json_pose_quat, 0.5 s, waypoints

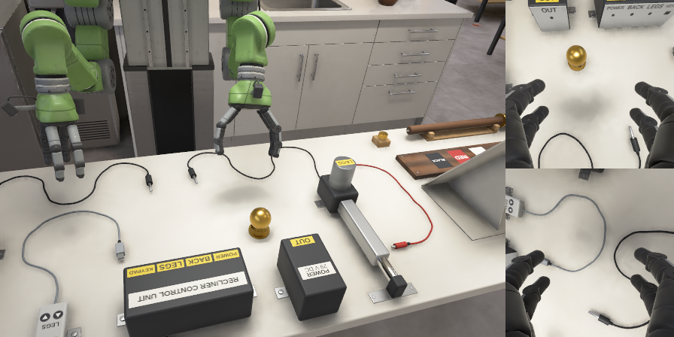R 391 -222 127, 36 -3 -93, -85 -43 -31, 106, tips 18 -61 147, 18 61 147, -18 61 147, -18 -61 147. L 401 165 148, 53 -10 -84, -6 -100 8, 105, tips 18 61 147, 18 -61 147, -18 -61 147, -18 61 147. Base. Camera 1061 25 630, -76 18 -62, 18 98 7
{"right": {"position": [0.391, -0.222, 0.127], "rotation": [0.084, -0.831, 0.525, -0.160], "gripper": 0.106, "thumb": [0.018, -0.061, 0.147], "index": [0.018, 0.061, 0.147], "middle": [-0.018, 0.061, 0.147], "ring": [-0.018, -0.061, 0.147]}, "left": {"position": [0.401, 0.165, 0.148], "rotation": [0.046, 0.960, -0.016, 0.276], "gripper": 0.105, "thumb": [0.018, 0.061, 0.147], "index": [0.018, -0.061, 0.147], "middle": [-0.018, -0.061, 0.147], "ring": [-0.018, 0.061, 0.147]}, "base": [0.000, 0.000, 0.000]}

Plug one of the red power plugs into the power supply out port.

{"right": {"position": [0.415, -0.202, 0.126], "rotation": [0.122, -0.614, 0.774, -0.100], "gripper": 0.074, "thumb": [0.018, -0.048, 0.147], "index": [0.018, 0.040, 0.147], "middle": [-0.018, 0.040, 0.147], "ring": [-0.018, -0.040, 0.147]}, "left": {"position": [0.475, 0.252, 0.175], "rotation": [0.053, 0.961, 0.196, 0.188], "gripper": 0.074, "thumb": [0.018, 0.048, 0.146], "index": [0.018, -0.040, 0.140], "middle": [-0.018, -0.040, 0.140], "ring": [-0.018, 0.040, 0.140]}}
